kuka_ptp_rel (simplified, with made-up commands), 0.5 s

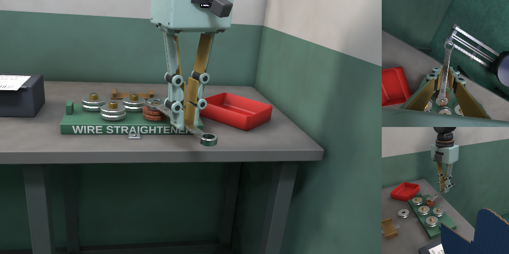R joints -20 55 81 0 44 -93, 894 311 75, 1 0 -100, -92 -38 -1, 18. Torso joints 153. Camera 789 -317 307, 17 91 -37, 99 -16 7

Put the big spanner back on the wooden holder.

PTP_REL {A1 -0.56, A2 -1.20, A3 -0.99, A4 -0.22, A5 2.26, A6 6.62}
GRIP(0.0)
